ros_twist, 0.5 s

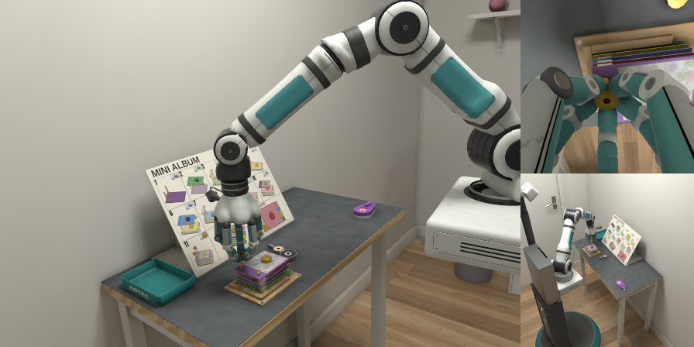R 531 356 893, 0 0 -100, -91 -40 0, 15, tips 0 -16 146, 15 -5 146, 9 12 147, -9 13 146, -16 -5 147. Base. Camera -28 1002 1339, 58 -76 -29, -81 -58 -7

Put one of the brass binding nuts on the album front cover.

twist: {linear: {x: 0.000, y: 0.004, z: -0.011}, angular: {x: 0.00, y: 0.00, z: 0.00}}
gripper: {position: 0.000}
thumb: {thumb_x: 0.000, thumb_y: 0.000, thumb_z: 0.000}
index: {index_x: 0.000, index_y: 0.000, index_z: 0.000}
middle: {middle_x: 0.000, middle_y: 0.000, middle_z: 0.000}
ring: {ring_x: 0.000, ring_y: 0.000, ring_z: 0.000}
little: {little_x: 0.000, little_y: 0.000, little_z: 0.000}
cmd_vel: {linear: {x: 0.000, y: 0.000}, angular: {z: 0.000}}
